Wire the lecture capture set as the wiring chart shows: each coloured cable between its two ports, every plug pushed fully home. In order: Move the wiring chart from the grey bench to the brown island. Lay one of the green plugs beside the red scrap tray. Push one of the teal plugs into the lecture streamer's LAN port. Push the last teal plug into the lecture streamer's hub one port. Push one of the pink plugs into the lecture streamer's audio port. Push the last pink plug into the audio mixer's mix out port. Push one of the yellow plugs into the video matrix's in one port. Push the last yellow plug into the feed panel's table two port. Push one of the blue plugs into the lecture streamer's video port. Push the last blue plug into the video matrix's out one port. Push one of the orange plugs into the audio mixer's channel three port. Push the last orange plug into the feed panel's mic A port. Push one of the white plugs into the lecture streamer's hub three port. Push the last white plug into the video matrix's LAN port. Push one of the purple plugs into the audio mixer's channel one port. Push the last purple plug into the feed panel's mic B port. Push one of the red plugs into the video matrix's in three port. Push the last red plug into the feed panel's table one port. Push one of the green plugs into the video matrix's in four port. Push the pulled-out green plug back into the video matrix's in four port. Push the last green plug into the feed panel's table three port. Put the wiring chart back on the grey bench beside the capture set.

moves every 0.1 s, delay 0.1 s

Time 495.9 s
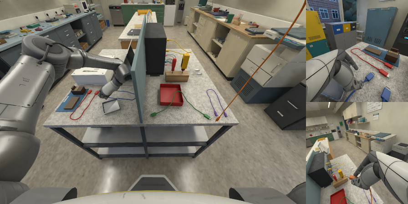C549 R585497340453574548572500570002t516535635i518557636m507548567r489547560e644503245 L418624383453582533557500582024t514477634i516422635m507453580r489457571e415538333 E500548

L480507513505479498500
L477511514506476498500t501493499i501507499m500500499r500500499
L481512511505480499500t500498500i500501500m500500501r500500501
L487513507504487500500t500497500i500504500m500499500r500499500
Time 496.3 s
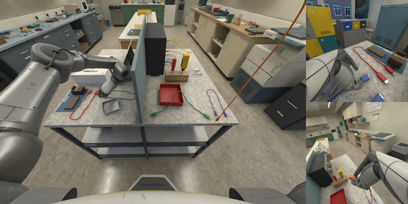C549 R585497340453574548572500570002t516535635i518557636m507548567r489547560e644503245 L412627387448581526537495593020t514475634i517424635m507453580r489457571e416545334 E500548

L492513504502494500500t500493499i500508499m500500497r500499498
L496512501t500501500i500499500m500500501r500500501
L497510499501500500500i499496500m500500501r500500501
L498506499t499505501
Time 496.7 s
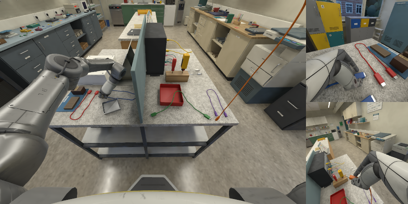C549 R585497340453574548572500570002t516535635i518557636m507548567r489547560e644503244 L409632389445581521525492597012t515470633i517430635m507453578r489456570e419552335 E500548

Lt500500501i499500501
Rt502516495 Lt500496501i499502501
L499502500t501494500
Lt501494500i500504500
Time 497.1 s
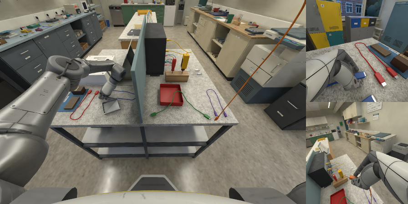C548 R585497340453574548572500570002t516535635i518557636m507548567r489547560e644503245 L408633389444580521525492597016t515473634i517428635m507453580r489456571e419553335 E500548

Lt501495500i500505500
Lt501495500i500506500
Lt501495500i500506500
Lt501495500i500508499
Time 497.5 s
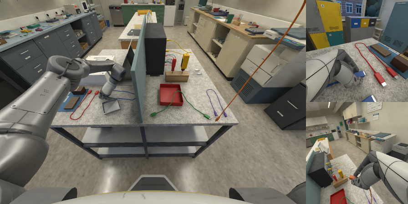C548 R585497340453574548572500570002t516535635i518557636m507548567r489547560e644503245 L408633389444580521525492597009t516466635i517429636m507453580r489456571e419553335 E500548

Lt500499500i500505499
Rt502516495 Lt501493498i501510497m500500499r500500499
Rt502516495 Lt501487495i502516494m500500496r500500497
Rt502516495 Lt502482493i503520493
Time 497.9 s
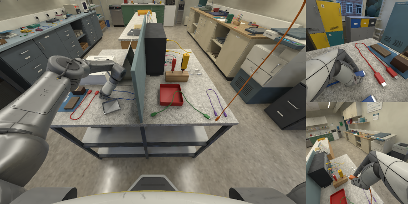C548 R585497340453574548572500570002t516535635i518557636m507548567r489547560e644503245 L408633389444580521525492597006t516464635i517431636m507453580r489456571e419553335 E500548

Rt502516495 Lt501483494i502519494m500500497r500500497
Rt502516495 Lt501483494i502518494m500500497r500500497
Rt502516495 Lt501483494m500500497r500500497
Rt502516495 Lt502483494m500500497r500500497
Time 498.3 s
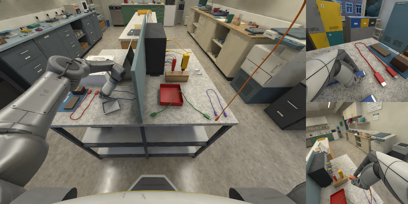C548 R585497340453574548572500570002t516535635i518557636m507548567r489547560e644503245 L408633389444580521525492597005t516463634i517433636m507453575r489456567e419553335 E500548

Rt502516495 Lt501483494m500500497r500499497
Rt502516495 Lt501483495m500500497r500499497
Rt502516495 Lt501483495m500500497r500499497
Rt502516495 Lt501483494m500500497r500499497
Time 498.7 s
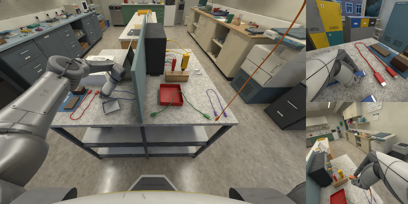C548 R585497340453574548572500570002t516535635i518557636m507548567r489547560e644503245 L408633389444580521525492597005t516463634i517433636m507453571r489455563e419553335 E500548

Rt502516495 Lt501483494m500499497
Rt502516495 Lt501483494r500499499
Rt502516495 Lt501483494
Rt502516495 Lt501483494
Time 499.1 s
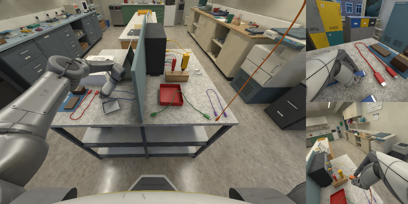C548 R585497340453574548572500570002t516535635i518557636m507548567r489547560e644503245 L408633389444580521525492597005t516463634i517433636m507452568r489454561e419553335 E500548

Rt502516495 Lt501483494
Rt502516495 L499500499t501480493i503521493
Rt502516495 L499487498t503470488i505530487
Rt502516495 L499469497t503469487i506532486
Rt502516495 L498450495t503469486
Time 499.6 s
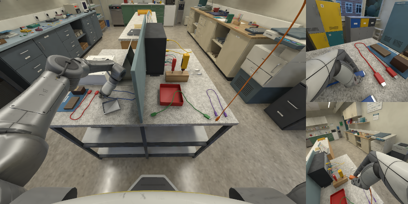C549 R585497340453574548572500570002t516535635i518557636m507548567r489547560e644503245 L408632389445580521525492596005t516463634i517433636m507452568r489454560e418552335 E500548

Rt502516495 L499440493500502500500t503472488i505529487
Rt502516495 L500434493499511500500t503469486i506532485
Rt502516495 L500432494498520500500t503469486
Rt501516495 L500431494498524501500t503469486
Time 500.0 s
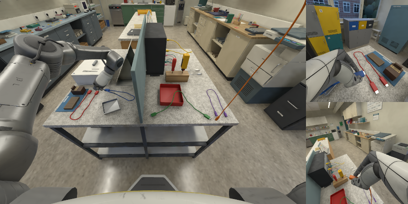C549 R585497340453574548572500570002t516535635i518557636m507548567r489547560e645503244 L408605387448581528535491593004t516463634i517433636m507452568r489454560e408527330 E500548

Rt501516495 L501431494498525501500t503469486e491439477
Rt501516495 L501431493498525501500t503469486e494440474
Rt501516495 L501431493498525502500t503469486e490447470
Rt501516495 L501431493498525502500t503469486e486456467
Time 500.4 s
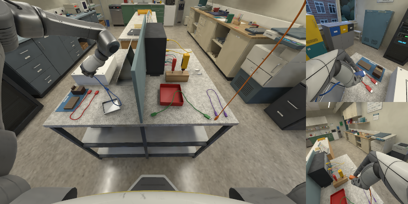C549 R585497340453574548572500570002t516535635i518557636m507548567r489547560e644503245 L409581386458581542563493577004t516463634i517433636m507452568r489454560e404508321 E500548

Rt501516495 L501432494498525502500t503469486e485461465
Rt501516495 L501433494499525501500t503469486e484466464
Rt501516495 L502432493499525502500t503469486
Rt501516495 L503432491500525502500t503469486
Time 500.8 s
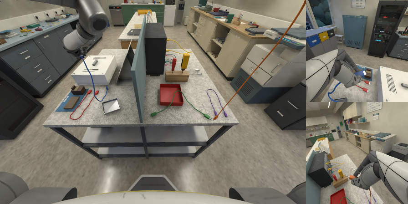C548 R585497340453574548572500570002t516535635i518557636m507548567r489547560e644503245 L411552384474581553587496549004t516463634i517433636m507452568r489454560e397490306 E500548

Rt501516495 L504433490500525502500t503469486
Rt501516495 L506434486500525502500t502472488i505529487
Rt501516495 L508437481500524502500t502471487i505531486
Rt501516495 L510442471500517501500t502474489i505528488e489487466
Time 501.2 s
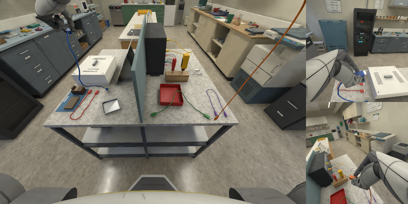C548 R585497340453574548572500570002t516535635i518557636m507548567r489547560e644503245 L414521380495581559599499510004t516463634i518433636m507452568r489454560e386481286 E500548

Rt501516495 L512448461500509500500t502471487i504531486
Rt501516495 L516457451t502469486i505532485
Rt501516495 L518468445t502469486
Rt501516495 L518480441t503469486
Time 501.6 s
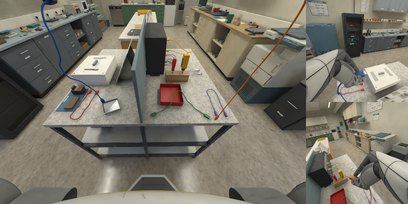C548 R585497340453574548572500570002t516535635i518557636m507548567r489547560e645503245 L419502366502581559600500498004t516463634i517433636m507452568r489454560e384476276 E500548

Rt501516495 L517490442t503469486e497492478
Rt501516495 L514496448t502469486
Rt501516495 L512498457t503469486
Rt501516495 L509500467t503469486
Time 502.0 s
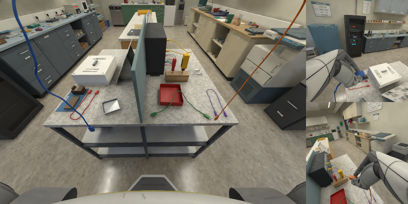C548 R585497340453574548572500570002t516535635i518557636m507548567r489547560e644503245 L426497343502580560600500498004t516463634i518433636m507452568r489454560e382474267 E500548

Rt501516495 L507501475t503469486e502495490
Rt501516495 L503501485t503469486e503495492
Rt501516495 Lt503469486
Rt501516495 Lt502472488i504529487
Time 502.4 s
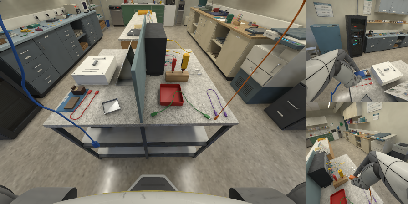C548 R585497340453574548572500570002t516535635i518557636m507548567r489547560e644503245 L429497332501580559600500498004t516463634i518433636m507452568r489454560e382472262 E500548

Rt501516495 Lt501480493i502522492r500499499
Rt501516495 Lt500486496i501516495m500499499
Rt501516495 Lt500486496i503516495m500499500
Rt501516495 Lt501485495
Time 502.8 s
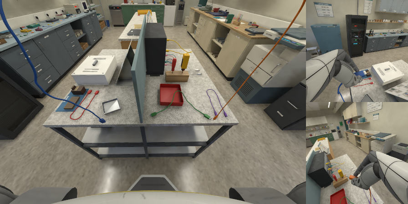C548 R585497340453574548572500570002t516535635i518557636m507548567r489547560e644503245 L429497332501581559600500498005t516464634i516433636m507451567r489453560e382472262 E500548

Rt501516495 Lt501484495
Rt501516495 Lt500484495
Rt501516495 Lt501484495
Rt501516495 Lt501484495
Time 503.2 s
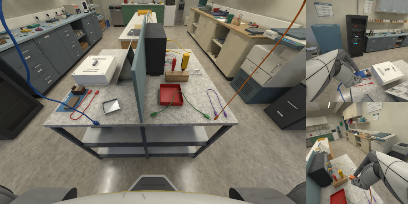C548 R585497340453574548572500570002t516535635i518557636m507548567r489547560e644503245 L429497332501581559600500498006t516464634i517433636m507451567r489453560e382472262 E500548

Rt501516495 Lt501484495
Rt501516495 Lt501484495
Rt501516495 Lt501484495
Rt501516495 Lt501484495
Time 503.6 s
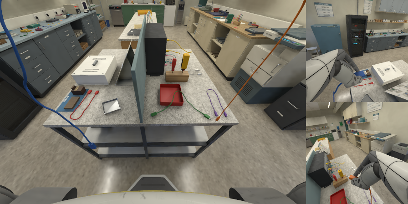C548 R585497340453574548572500570002t516535635i518557636m507548567r489547560e644503245 L429497332501581559600500498006t516464634i517433636m507451567r489453560e382472262 E500548

Rt501516495 Lt501484495
Rt501516495 Lt501484495
Rt501516495 Lt501484495
Rt501516495 Lt501484495
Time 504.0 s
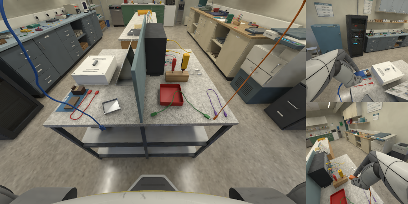C548 R585497340453574548572500570002t516535635i518557636m507548567r489547560e644503245 L429497332501581559600500498006t516464634i517433636m507451567r489453560e382472262 E500548

Rt501516495 Lt501484495
Rt501516495 Lt501484495
Rt501516495 Lt501484495i502515495
Rt501516495 Lt501484495
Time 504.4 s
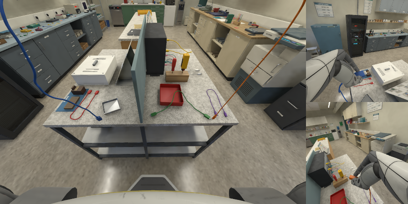C548 R585497340453574548572500570002t516535635i518557636m507548567r489547560e644503245 L429497332501581559600500498006t516464634i517433636m507451567r489453560e382472262 E500548

Rt501516495 Lt501484495
Rt501516495 Lt501484495
Rt501516495 Lt501484495
Rt501516495 Lt501484495
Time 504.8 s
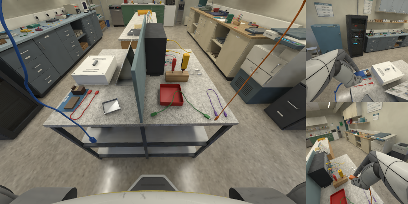C548 R585497340453574548572500570002t516535635i518557636m507548567r489547560e644503245 L429497332501581559600500498006t516464634i517433636m507451567r489453560e382472262 E500548

Rt501516495 Lt501484495
Rt501516495 Lt501484495
Rt501516495 Lt501484495
Rt501516495 Lt501484495
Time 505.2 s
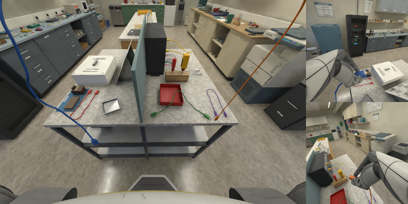C548 R585497340453574548572500570002t516535635i518557636m507548567r489547560e644503245 L429497332501581559600500498006t516464634i517433636m507451567r489453560e382472262 E500548

Rt501516495 Lt501484495 B498498500
Rt501516495 Lt501484495 B490490501
Rt501516495 Lt501484495 B479479503
Rt501516495 Lt501484495 B469468504
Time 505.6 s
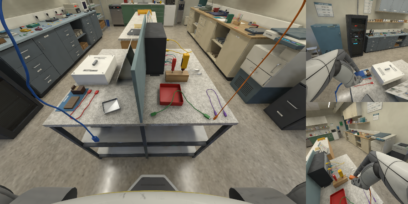C549 R585497340453575548572500570002t516535635i518557636m507548567r489547560e646503244 L429497332502581559600499498006t516464634i517433636m507451567r489453560e383472261 E500548

Rt501516495 Lt501484495 B463462504
Rt501516495 Lt501484495 B461460504
Rt501516495 L502499500t501484495 B463463504
Rt501516495 Lt501484495 B470470503
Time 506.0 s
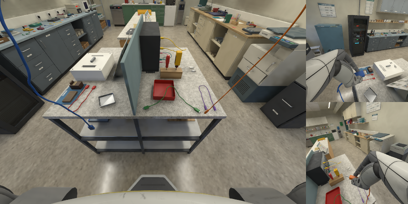C548 R585496340453574548572500570002t516535635i518557636m507548567r489547560e644503246 L430496331501581559600500498006t516464634i517433636m507451567r489453560e381472263 E500548

Rt501516495 Lt501484495 B481481502
Rt501516495 Lt501484495 B493491501
Rt501516495 Lt501484495 B499493500
Rt501516495 Lt501484495 B501488500
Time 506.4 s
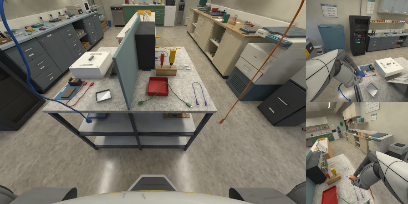C548 R584497341453574548572500570002t516535635i518557636m507548567r489547560e644502247 L429497333501581559600500498006t516464634i517433636m507451567r489453560e381473263 E500548

Rt501516495 Lt501484495 B502479500
Rt501516495 Lt501484495 B502470500
Rt500516495 Lt501484495 B502461500
Rt500516495 Lt501484495 B503454500
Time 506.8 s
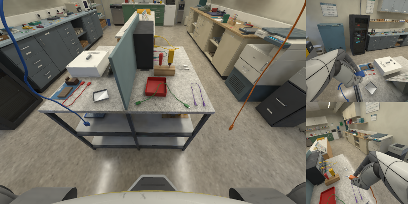C548 R585497340454575548572500570002t516535635i518557636m507548567r489547560e646503245 L430497332502581559600499498006t516464634i517433636m507451567r489453560e384472262 E500548

Rt500516495 Lt501484495 B504448500
Rt500516495 Lt501484495 B504443500
Rt500516495 Lt501484495 B504438500
Rt500516495 Lt501484495 B504435500
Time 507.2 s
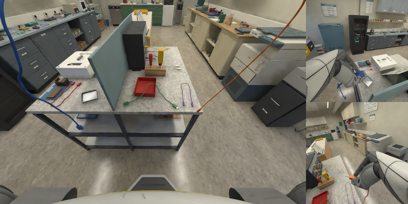C548 R585497341453574548572500570002t516535635i518557636m507548567r489547560e645503245 L429497332502581559600499498006t516464634i517433636m507451567r489453560e382472262 E500548

Rt500516495 Lt501484495 B504432499
Rt500516495 Lt501484495 B504430499
Rt500516495 Lt501484495 B505429500
Rt500516495 Lt501484495 B505429500
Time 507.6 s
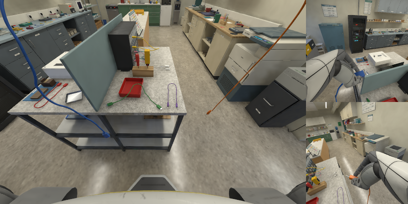C548 R585497340453574548572500570002t516535635i518557636m507548567r489547560e644503245 L429497332501581559600500498006t516464634i517433636m507451567r489453560e382472262 E500548

Rt500516495 Lt501484495 B504432500
Rt500516495 Lt501484495 B504435500
Rt500516495 Lt501484495 B504439500
Rt500516495 Lt501484495 B504443499
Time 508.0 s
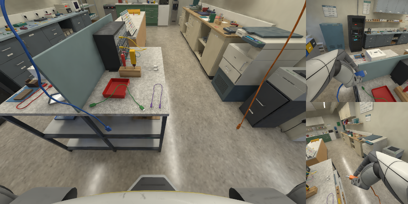C548 R585497340453574548572501570002t516535635i518557636m507548567r489547560e644503245 L429497332501581559600500498006t516464634i517433636m507451567r489453560e381472262 E500548

Rt500516495 Lt501484495 B503449499
Rt500516495 Lt501484495 B503456500
Rt500516495 Lt501484495 B502463500
Rt500516495 Lt501484494 B502471500
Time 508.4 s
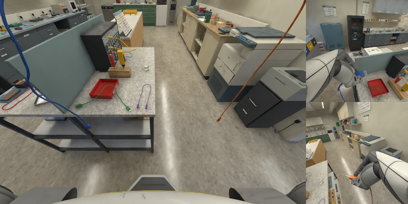C548 R585497340453574548572501570002t516535635i518557636m507548567r489547560e643502245 L429497332501581559600500498006t516464634i517433636m507451567r489453560e381472262 E500548

Rt500516495 Lt501484494 B501479500
Rt500516495 Lt501484495 B501488500
Rt500516495 Lt501484495 B500495501
Rt500516495 Lt501484495 B501496505
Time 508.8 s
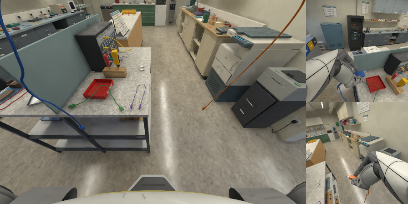C548 R584497340453574548572500570002t516535635i518557636m507548567r489547560e643502246 L429497332501581559600500498006t516464634i517433636m507451567r489453560e380472262 E500548

Rt500516495 Lt501484495 B501491511
Rt500516495 Lt501484495 B502485519
Rt500516495 Lt501484495 B502479526
Rt500516495 Lt501484495 B503473533
